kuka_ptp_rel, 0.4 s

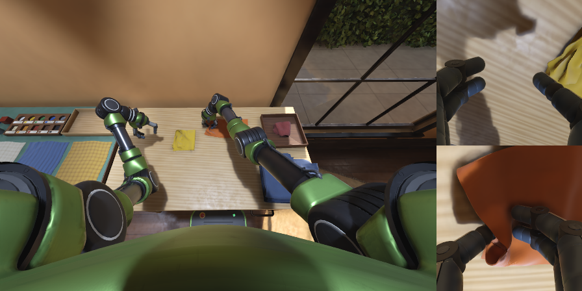R joints -20 46 32 38 -69 99, 673 53 816, 0 -4 -100, 0 -100 4, 5, tips 0 -11 144, 12 11 145, -12 10 145. L joints 28 21 96 45 -115 102, 539 389 936, 0 0 -100, 34 -94 0, 50, tips 0 34 145, 12 -33 147, -12 -33 147. Torso joints 638. Base. Head 0 62. Camera 99 2 1625, 47 0 -88, 0 -100 0

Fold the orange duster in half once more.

R: PTP_REL {A1 -0.03, A2 -0.19, A3 0.57, A4 -0.10, A5 -0.28, A6 0.27}
R: GRIP(0.0)
R: SET_thumb({thumb_x 0.0, thumb_y 11.2, thumb_z -4.6})
R: SET_index({index_x 0.0, index_y -8.5, index_z -2.6})
R: SET_middle({middle_x 0.0, middle_y -8.8, middle_z -2.6})
L: GRIP(49.9)
